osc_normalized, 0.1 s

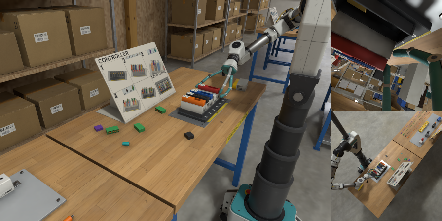R 344 -69 928, -5 81 -58, -100 -4 3, 97, tips 0 -125 186, 17 10 199, -17 10 200. Base. Camera -15 967 1398, 48 -74 -48, -83 -55 2

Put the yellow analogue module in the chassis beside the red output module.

[-0.003, -0.059, 0.065, -0.008, 0.013, -0.007, -0.11, 0.000, 0.000, 0.000, 0.000, 0.000, 0.000, 0.000, 0.000, 0.000, 0.000, 0.000, 0.000]
